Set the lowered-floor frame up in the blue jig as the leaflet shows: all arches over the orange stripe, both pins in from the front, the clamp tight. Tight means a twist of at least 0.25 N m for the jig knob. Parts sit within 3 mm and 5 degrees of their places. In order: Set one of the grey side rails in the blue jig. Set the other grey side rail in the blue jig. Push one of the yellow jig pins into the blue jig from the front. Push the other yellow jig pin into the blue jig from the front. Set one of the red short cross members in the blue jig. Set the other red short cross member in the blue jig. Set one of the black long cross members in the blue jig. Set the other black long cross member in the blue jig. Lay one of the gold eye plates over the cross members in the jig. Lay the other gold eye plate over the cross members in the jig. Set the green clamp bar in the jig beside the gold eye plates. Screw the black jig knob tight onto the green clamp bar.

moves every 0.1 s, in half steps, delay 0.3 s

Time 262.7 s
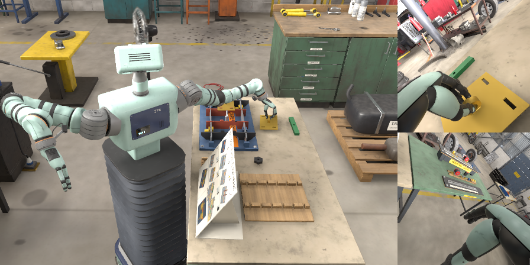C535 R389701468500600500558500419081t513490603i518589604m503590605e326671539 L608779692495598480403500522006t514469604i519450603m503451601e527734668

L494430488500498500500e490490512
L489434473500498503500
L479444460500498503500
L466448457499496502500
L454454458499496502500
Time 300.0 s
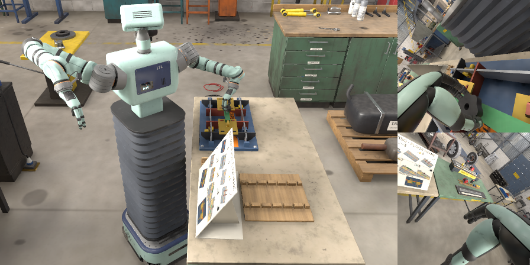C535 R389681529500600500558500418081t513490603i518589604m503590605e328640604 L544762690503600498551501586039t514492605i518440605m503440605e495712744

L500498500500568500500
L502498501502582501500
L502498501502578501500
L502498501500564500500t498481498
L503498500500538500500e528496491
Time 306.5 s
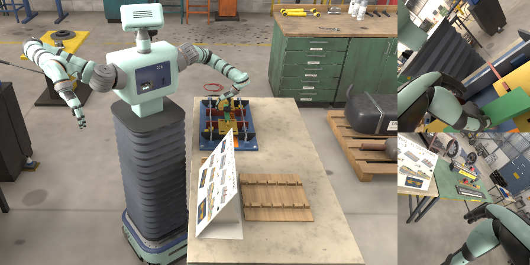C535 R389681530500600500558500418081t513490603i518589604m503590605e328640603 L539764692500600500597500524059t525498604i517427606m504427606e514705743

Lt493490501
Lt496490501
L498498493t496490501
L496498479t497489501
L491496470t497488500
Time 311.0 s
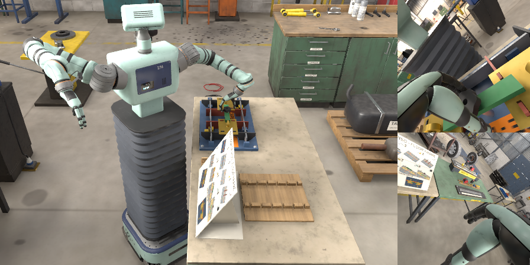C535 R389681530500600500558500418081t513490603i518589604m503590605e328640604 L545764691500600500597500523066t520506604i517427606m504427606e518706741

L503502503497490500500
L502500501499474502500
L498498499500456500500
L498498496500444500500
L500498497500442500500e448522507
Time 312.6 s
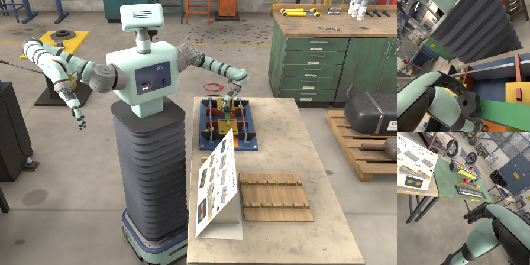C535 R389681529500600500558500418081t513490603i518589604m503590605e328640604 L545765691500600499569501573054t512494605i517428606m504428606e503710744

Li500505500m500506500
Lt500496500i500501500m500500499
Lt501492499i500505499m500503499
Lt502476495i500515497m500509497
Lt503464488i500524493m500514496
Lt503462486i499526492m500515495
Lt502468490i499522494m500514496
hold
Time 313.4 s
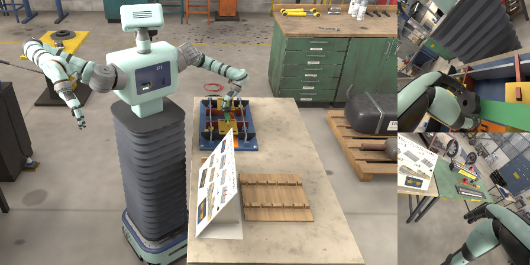C535 R389681529500600500558500418081t513490603i518589604m503590605e328640604 L545765691500600499569501573039t513486604i518435605m503435605e503710744

Lt501472492i500520495m501513497
hold
L503498497500508500500
L501498498500520500500t501470491i498521495
L501498498500534500500t501466489i498523494m501514496
L501498498500546500500t500463486i499526492m501515495
L501498498500550500500t498461485i500527492m501515495
L502498501500552500500e542488490
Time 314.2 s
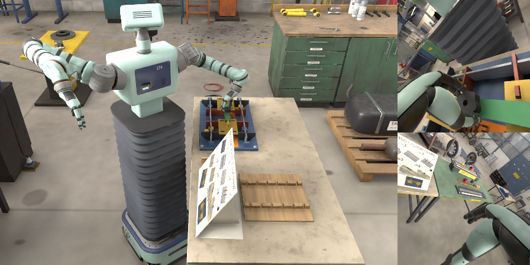C535 R389681529500600500558500418081t513490603i518589604m503590605e328640604 L545765691500600499572501569038t515486605i518435605m503436605e505710743

L500498503500544500500t494462485i501528492
L500498503502530501500
L500498500500498500500
L499498502t491463485i503529491
hold
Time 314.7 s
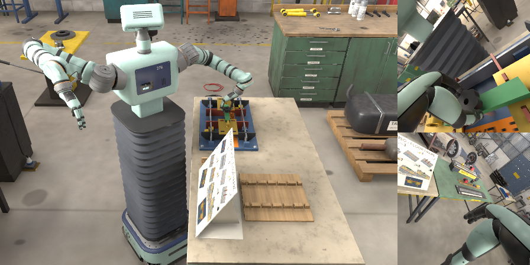C535 R389681529500600500558500418081t513490603i518589604m503590605e328640604 L545765690500600499595501531036t520485604i514435605m502438605e515707741

hold
Lt491462485
L500498500500500500500
hold
hold
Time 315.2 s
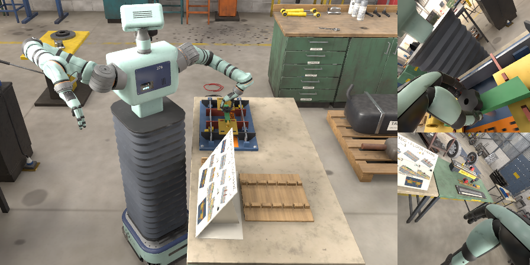C535 R389681529500600500558500418081t513490603i518589604m503590605e328640604 L545765690500600499594501533037t519485604i518435605m502438605e515707741

Lt492462485m502514496
Lt494463486i499527492m502513496
Lt496482496i499513498m501506499
L499498502500506500500t501500500i499500500m499500500
Lt500501500i500499500m499499500
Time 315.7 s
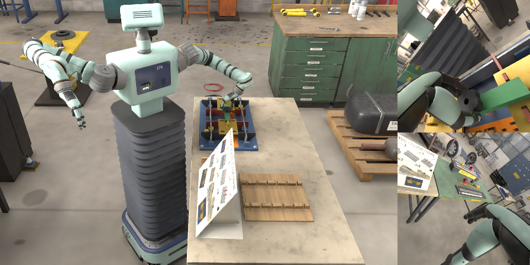C535 R389681529500600500558500418081t513490603i518589604m503590605e328640604 L545765690500600498594501535037t516485604i519435605m503438605e515707742

L500498503t500501500i501498500m500498500
Lt499501500i501498500m500498500
Lt500502500i500497500m500497500
Lt498508499i500492499m501491499
Lt498510500i500490500m501487499
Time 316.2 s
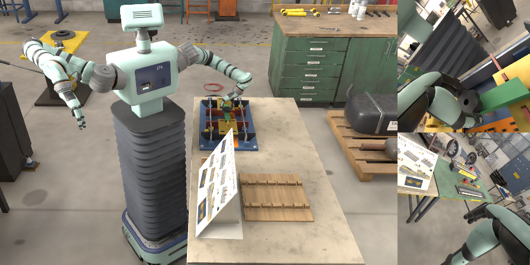C535 R389681529500600500558500418081t513490603i518589604m503590605e328640604 L545765690500600498594501533042t516488605i518433606m502436606e515707742

Lt497507500i500494500m501492500
Lt498503500i499499500m501497500
Li499502500
Lt499500500m500501500
hold
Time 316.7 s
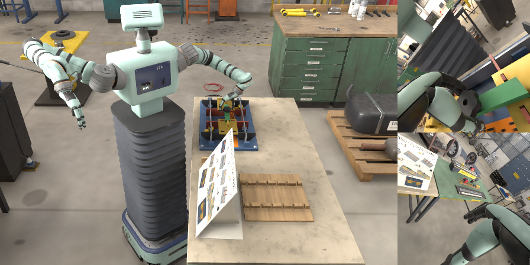C535 R389681529500600500558500418081t513490603i518589604m503590605e328640604 L545765691500600498595501533061t514497605i519423605m503423605e515706742

hold
L501496498
hold
L500486497
L500470497
L495450496
L488434493
L472426487
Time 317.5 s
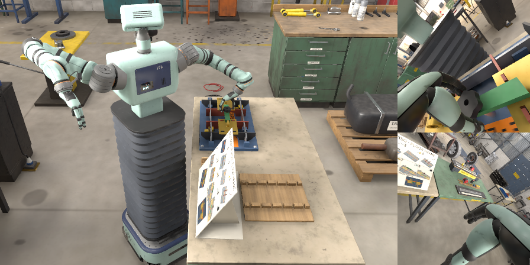C535 R389681529500600500558500418081t513490603i518589604m503590605e328640604 L545763690500600498595501532061t513497605i518424605m503424605e516706742

L455424479e489458517
L450430475
L452442477
L461454481
L471464485
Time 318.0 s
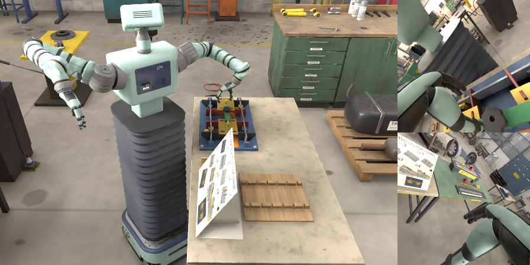C535 R389681529500600500558500418081t513490603i518589604m503590605e328640604 L539746688501600499595500533060t513497605i518424605m503424605e515694746

L483478489
L494492495
hold
hold
hold
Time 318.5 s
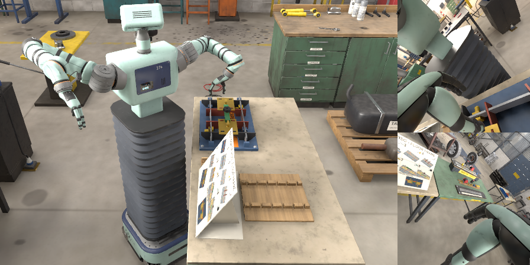C535 R389681529500600500558500418081t513490603i518589604m503590605e328640604 L529735683500600499595500533060t513497605i518424605m503424605e513687748

hold
hold
hold
hold
hold
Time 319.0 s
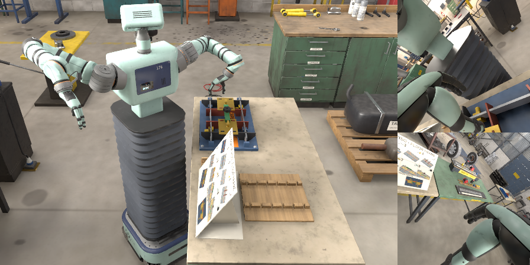C535 R389681529500600500558500418081t513490603i518589604m503590605e328640604 L529735683500600498595501533060t513497605i518424605m503424605e513687748

hold
hold
hold
hold
hold
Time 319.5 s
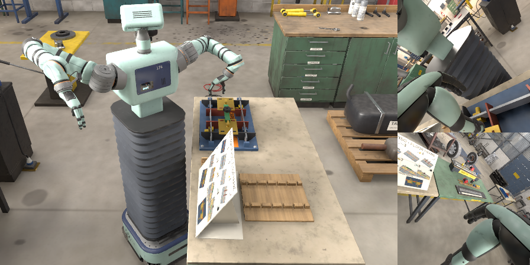C535 R389681529500600500558500418081t513490603i518589604m503590605e328640604 L529735683500600498595501533060t513497605i518424605m503424605e513687748

done
